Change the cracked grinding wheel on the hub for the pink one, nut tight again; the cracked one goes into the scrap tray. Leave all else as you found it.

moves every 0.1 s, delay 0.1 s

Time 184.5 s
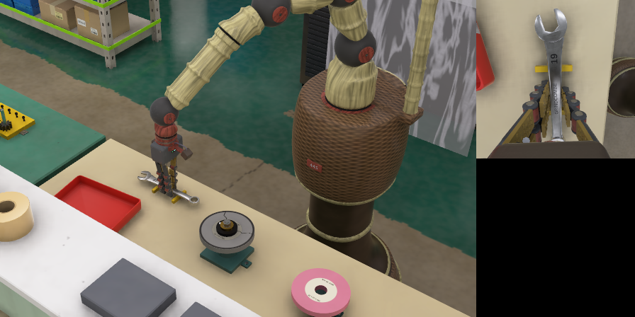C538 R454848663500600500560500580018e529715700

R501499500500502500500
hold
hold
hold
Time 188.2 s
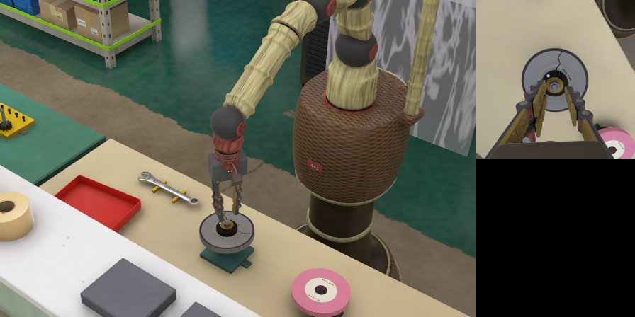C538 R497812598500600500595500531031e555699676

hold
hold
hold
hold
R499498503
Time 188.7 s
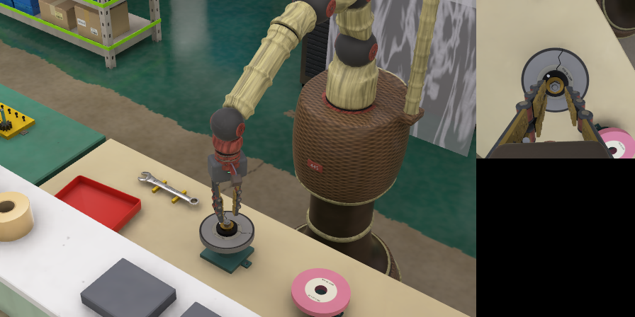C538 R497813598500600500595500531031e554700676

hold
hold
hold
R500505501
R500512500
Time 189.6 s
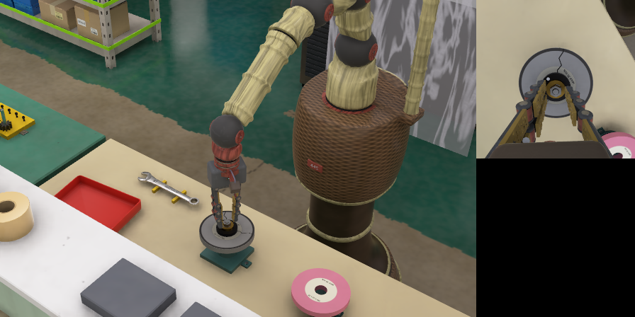C538 R497819598500600500596500530031e553702674

hold
hold
hold
hold
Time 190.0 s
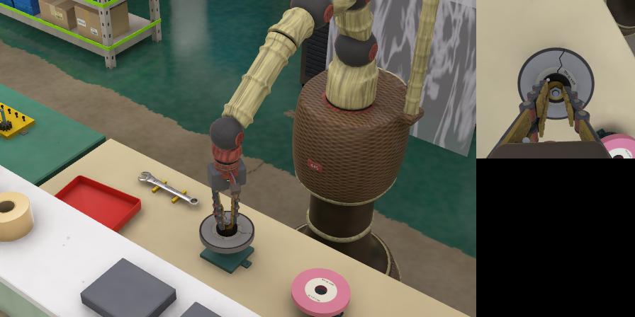C538 R497820598500600500595500530021e553703674

hold
hold
hold
R500499502500476500500
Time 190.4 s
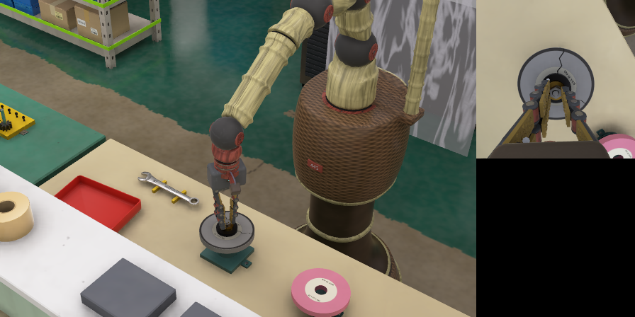C538 R497820598500600500595500530018e553703674

R500499502500453500500
R500499502501441501500
R500499502501441501500
R500499502501440501500
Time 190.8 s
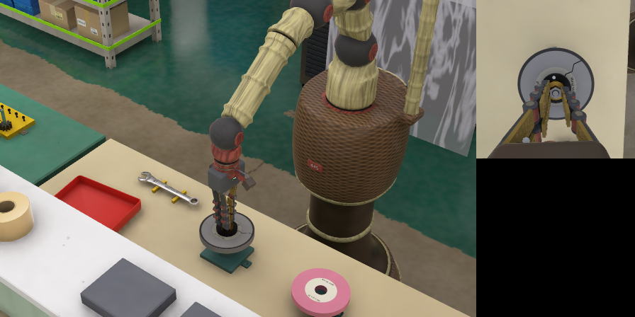C538 R497819598500600500560500580018e553702674

R500499502500440500500
R500499502500440500500
R500499502501440500500
R500499502501440501500
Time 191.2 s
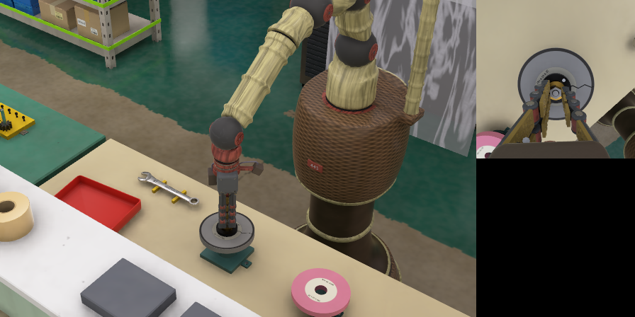C538 R497819598500600499481501598018e553702674

R500499502501440501500
R500499503501440501500
R500499503501440501500
R500499503501440501500
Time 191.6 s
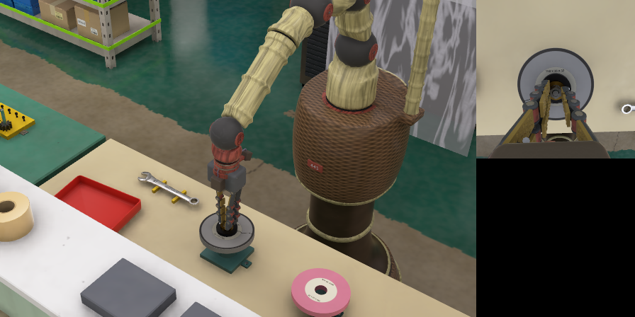C538 R497819598500600500414500552018e553701674

R500499503501440501500
R500498503501440501500
R500498503501440501500
R500498503501440501500
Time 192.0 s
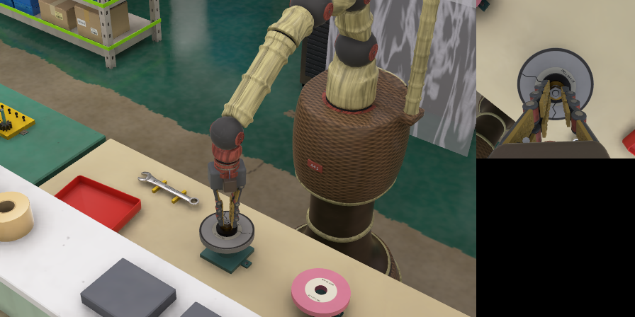C538 R497819598500600499404500471018e553701674

R499499503501440501500
R499499503501440501500
R499499503501440501500
R499499502501440501500
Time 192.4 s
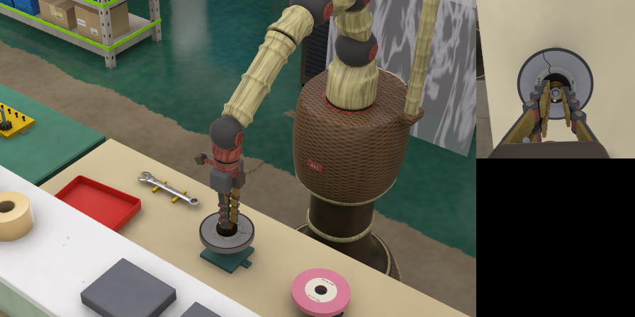C538 R497819598500600499458500409018e552700674

R499499502501442501510
R499499502501452501500
R499499502500464501500
R499499502500480501500
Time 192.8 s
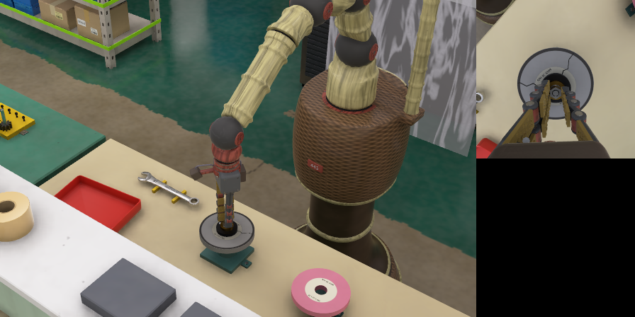C538 R497819598500600500529500404019e552700673

hold
hold
R501497501
hold
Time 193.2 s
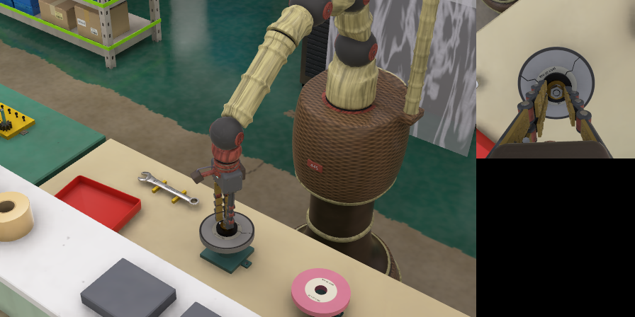C538 R497820598500600500540500408028e552700673

hold
hold
R500498502500523499500
R500498502500546499500
R500498501499559500500
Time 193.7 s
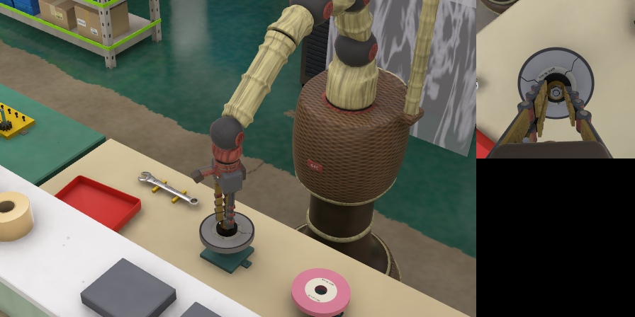C538 R497819598500600500531500405028e552700673

R500499501499560500500
R500498502499560500500
R500498502500560499500
R500498501500560499500
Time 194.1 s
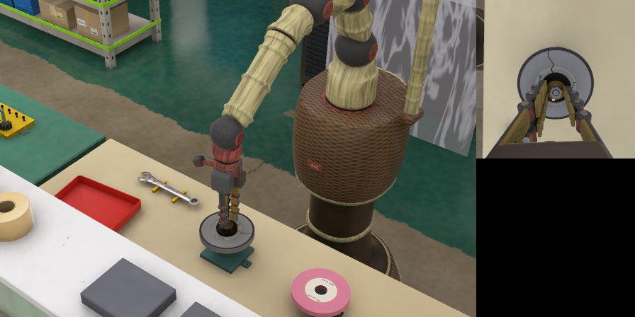C538 R497819598500600500451500413028e552699673

R500498501499560499500
R500498501499560500500
R500498502499560500500
R500498502500560499500
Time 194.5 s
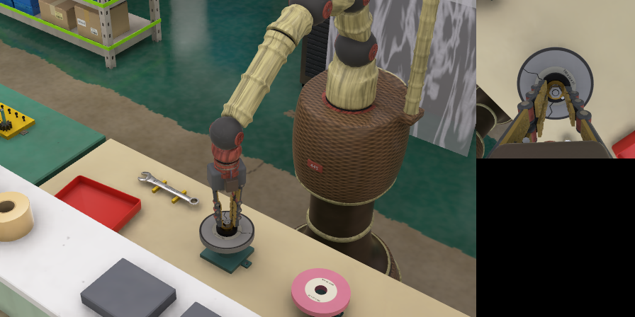C538 R497819598500600500405500468028e552699673

R500499502500560499500
R500499501500560499500
R500499501499560500500
R500498502499560500500
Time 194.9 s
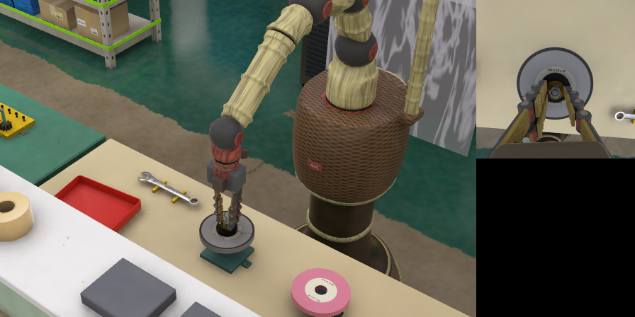C538 R497819598500600500419500558028e552699673

R500497502499560500500
R500498502499560499500
R500498501499560499500
R500499501500560499500
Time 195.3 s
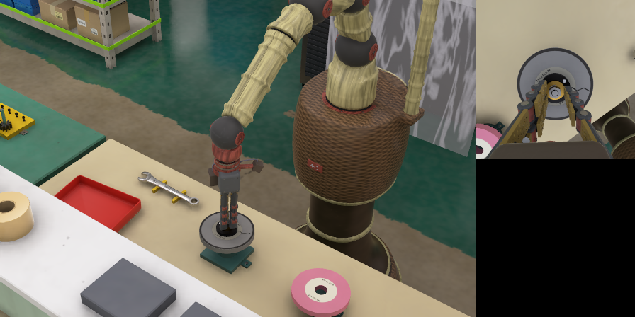C538 R497819598500600500479500598028e552698673

R500498501500560500500
R500498502499560500500
R501498502499560500500
R500498502499559499500
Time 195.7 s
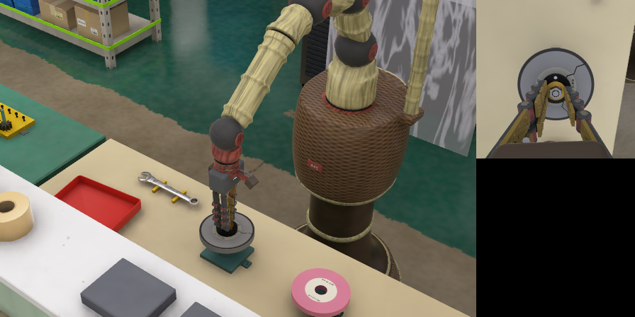C538 R497819598500600500566500575028e552698672

R500498501499559499485
R500498501499556500500
R500498501500549500500
R500498502500530500500
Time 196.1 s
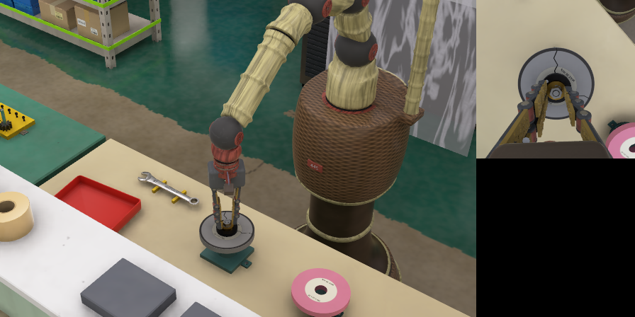C538 R497819598500600500600500503028e552698672

hold
hold
R500498502500500500500
hold
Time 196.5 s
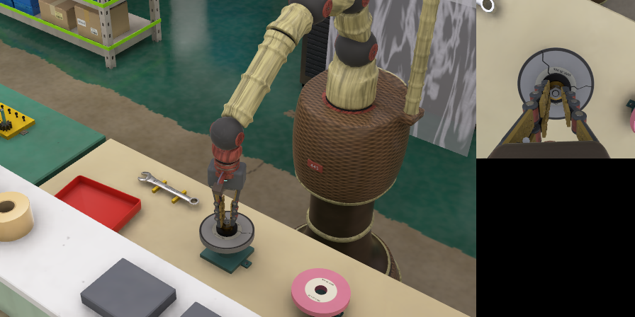C538 R497819598500600500597500476018e552698672

hold
hold
R500498502500477500500
R500498502500453500500
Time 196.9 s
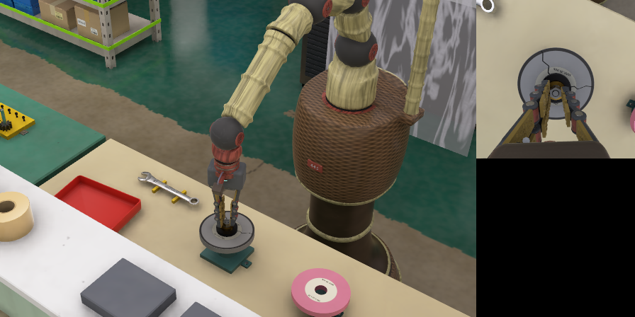C538 R497819598500600500598500478018e552698672

R500498502500441500500
R500498502500440501500
R500498502500440501500
R500498502501440501500
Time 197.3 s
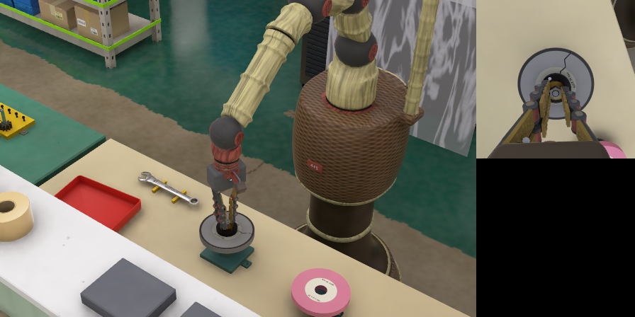C538 R497819598500600500583500555018e552697672

R500498502501440501500
R500498502501440500500
R500498502501440500500
R500498502501440500500
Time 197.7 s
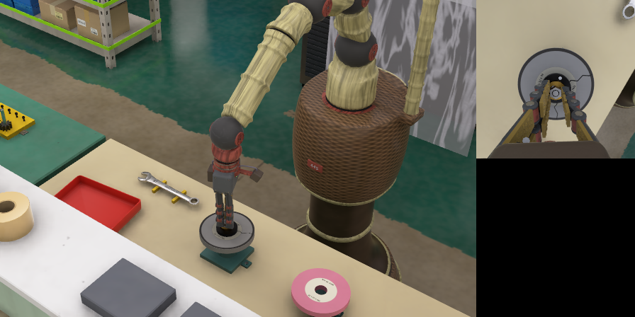C538 R497819598500600500515500599018e552697672

R500498502500440501500
R500498503500440501500
R500498503501440501500
R500498503501440501500
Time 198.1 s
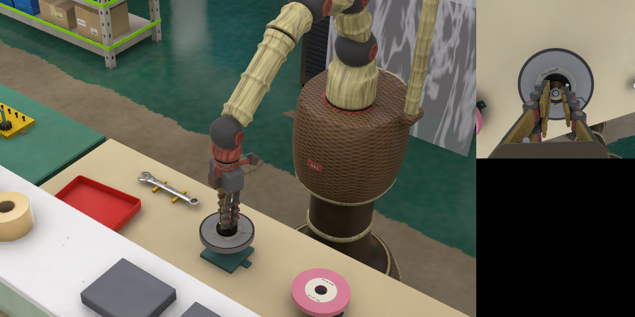C538 R497819598500600499436501577018e552697672

R500498503501440501500
R500498503501440501500
R500498503501440501500
R500498503501440501500
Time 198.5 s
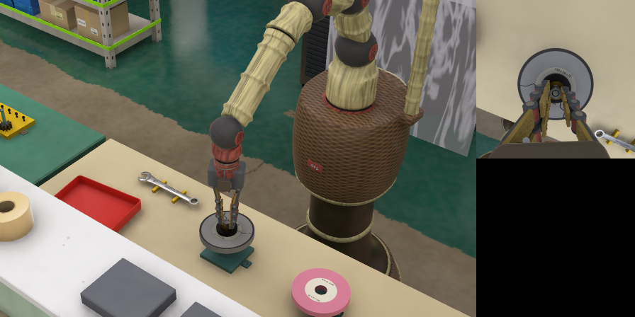C538 R497819598500600499400500504018e551696672

R500498503501440501500
R500498503501440501500
R499498503501440501500
R499498503501440501500
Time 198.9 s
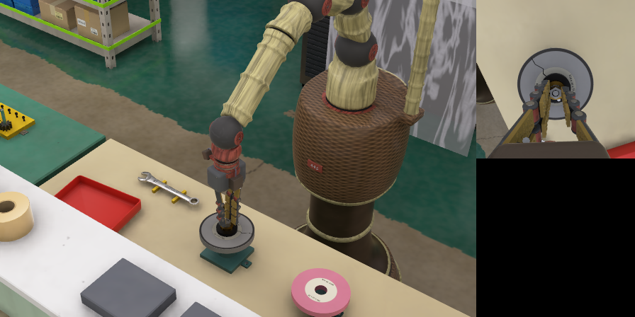C538 R497819598501600499430500429018e551696672

R499498503501440502500
R499498503501441502510
R499498502501445501500
R499498502500452501500
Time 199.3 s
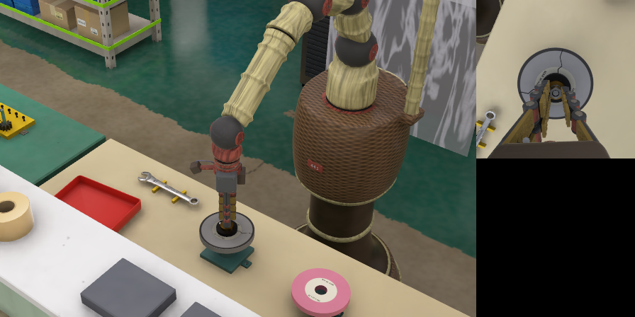C538 R497819598500600500505500400018e551696672

R499498502500469501500
hold
hold
hold
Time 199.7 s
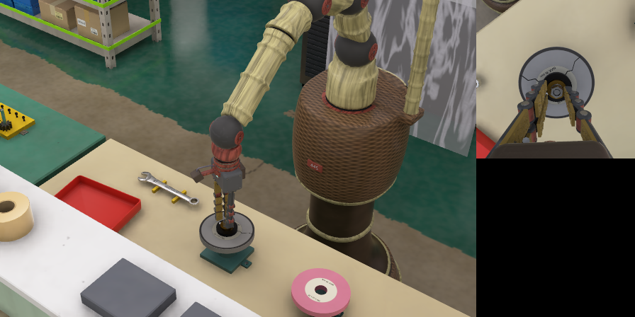C538 R497819598500600500540500408028e551696672

hold
hold
hold
R500498502500523499500
R500498502500546499500
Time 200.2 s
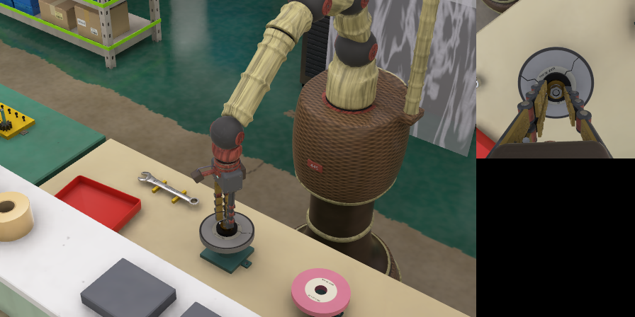C538 R497819598500600500540500408028e551696672

R500499501499559500500
R500498501499560500500
R501498502499560499500
R500498502500560499500
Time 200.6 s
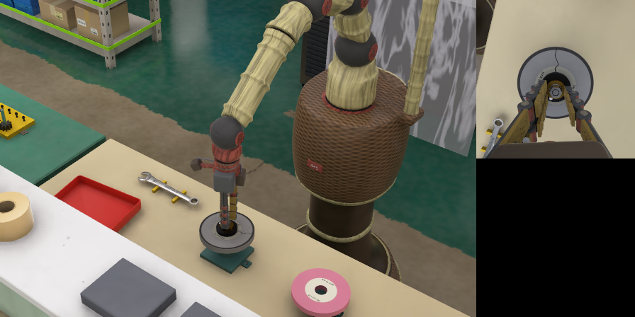C538 R497819598500600500470500405028e551696672

R500499502500560499500
R500499501500560500500
R500498502499560500500
R500498502499560500500
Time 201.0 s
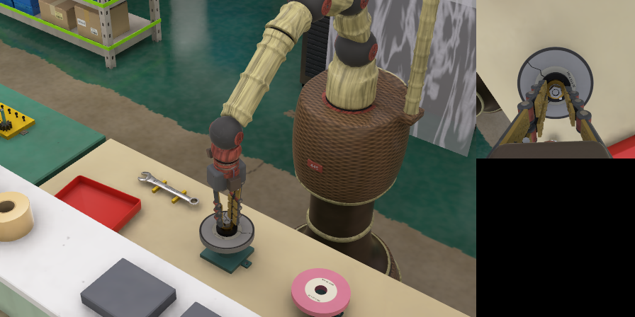C538 R497819598500600500409500459028e551696672

R500498502499560499500
R500498501500560499500
R500498501500560499500
R500498501500560500500
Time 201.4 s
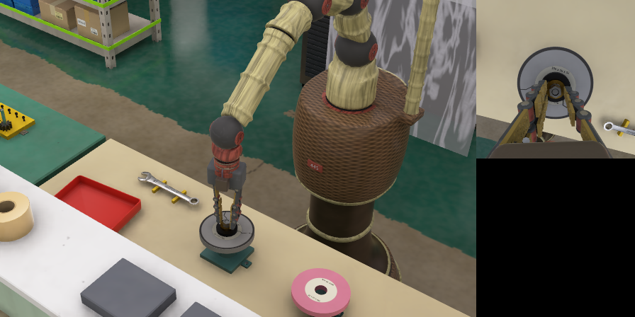C538 R497819598500600500408500540028e551696672

R500498502499560500500
R500498502499560500500
R500498502499560499500
R500498501499560499500
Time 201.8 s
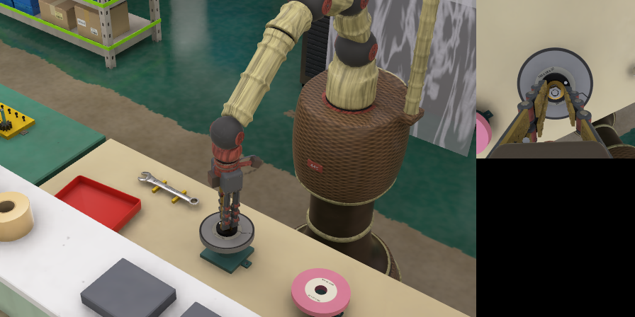C538 R497819598500600500469500595028e551695672

R500498501499560500500
R500499501500559500500
R500499502500559499500
R500498502499560499500
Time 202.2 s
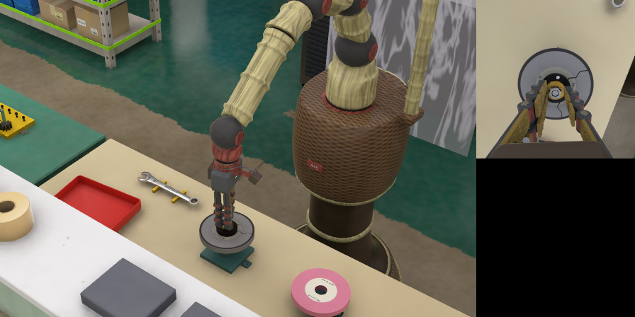C538 R497819598500600500549500587028e551695671

R500498502499560500500
R501498502499560500485
R501499501500558500500
R500499501500553499500
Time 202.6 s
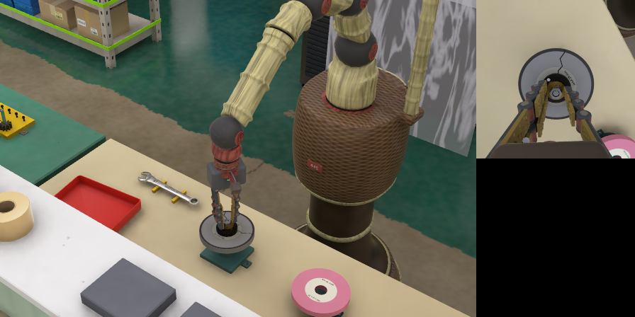C538 R497819598500600500595500532028e551695671

R500499501499534500500
R500498502499514500500
hold
Re499516500
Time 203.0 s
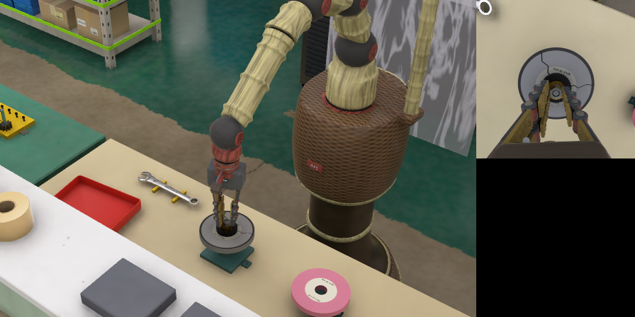C538 R497819598500600500596500472019e551695671

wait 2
Re499513498
Re499513498
Re499513498
Re499513498
Re499513498
Re499513498
Re499513498
Re499513498
R500498502500487500500
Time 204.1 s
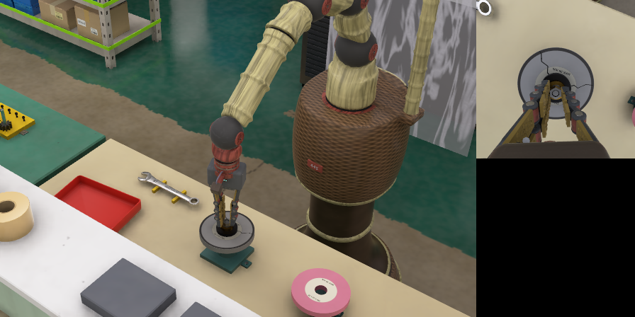C538 R497819598500600500596500472018e551696672

R500498502500465500500
R500498502500448501500
R500498502501441501500
R500498502501440501500
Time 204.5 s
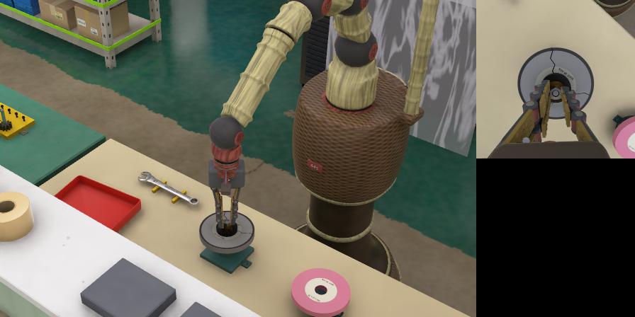C538 R497819598500600499599500512018e551696672

R500498502501440500500
R500498502500440500500
R500498502500440500500
R500497502501440501500
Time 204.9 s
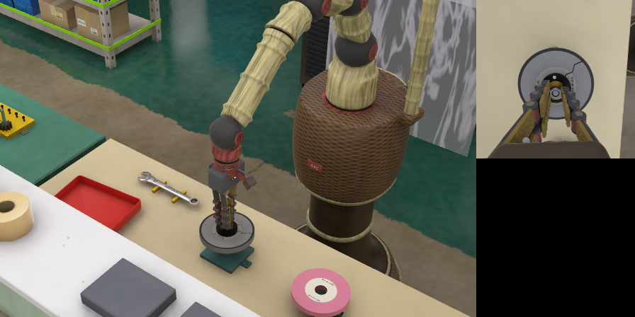C538 R497819598500600500566500576018e551695672

R500497502501440501500
R500497502501440501500
R500497502500440500500
R500497502501440500500
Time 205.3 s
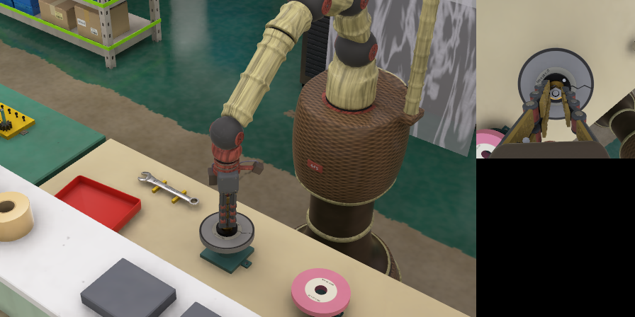C538 R497819598500600500488500599018e551695672

R500497503501440501500
R500497503501440501500
R500497503500440501500
R500498503501440500500
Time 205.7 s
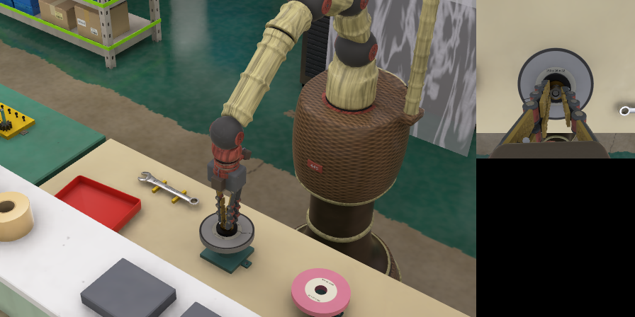C538 R497819598500600500418500557018e551695672

R500498503501440501500
R500498503501440501500
R500498503501440501500
R500498503501440501500
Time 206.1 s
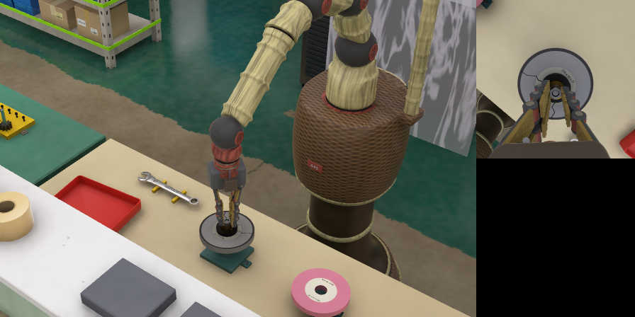C538 R497819598500600499405500467018e551695672

R499498503501440501500
R499498503501440501500
R499498503501440501500
R499498502500441501510
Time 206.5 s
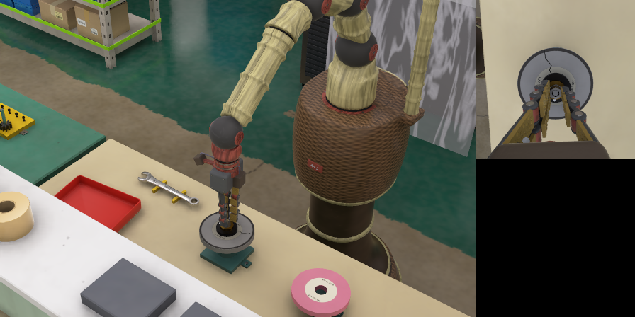C538 R497819598501600500461500408018e551695671

R499498502500443501500
R499498502500456501500
R500498502501477501500
Re500508498
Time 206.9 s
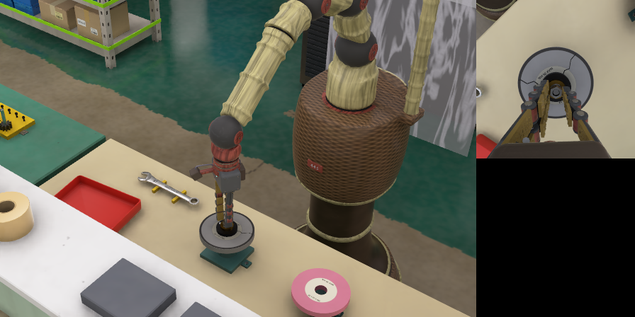C538 R497819598500600499529499404022e551695671

hold
hold
hold
hold
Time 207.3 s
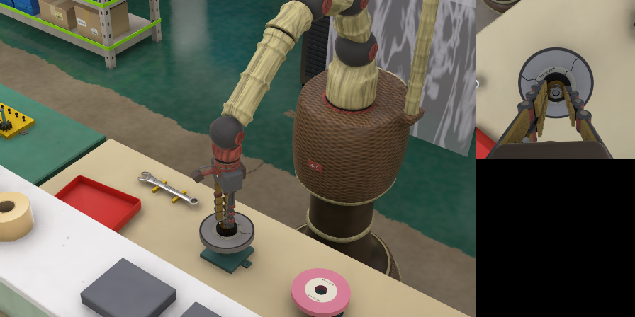C538 R497819598500600500540500408028e551695671

R500498502499523500500
R500498502499546500500
R500498502499559499500
R500498501499560499500
